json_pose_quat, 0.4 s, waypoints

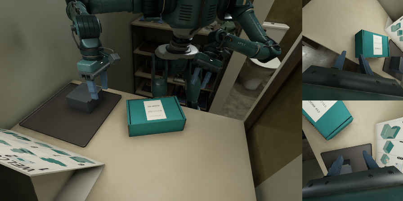R 440 -462 181, 13 -1 -99, 90 -41 12, 60. L 395 -56 142, 48 -41 -78, -22 -91 34, 40. Base. Camera 895 -370 529, -73 15 -67, 17 98 4
{"right": {"position": [0.440, -0.462, 0.181], "rotation": [0.039, 0.839, 0.540, 0.052], "gripper": 0.060}, "left": {"position": [0.395, -0.056, 0.142], "rotation": [0.199, 0.941, -0.059, 0.267], "gripper": 0.040}, "base": [0.000, 0.000, 0.000]}

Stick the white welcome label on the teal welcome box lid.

{"left": {"position": [0.390, -0.026, 0.147], "rotation": [0.169, 0.940, -0.065, 0.291]}}
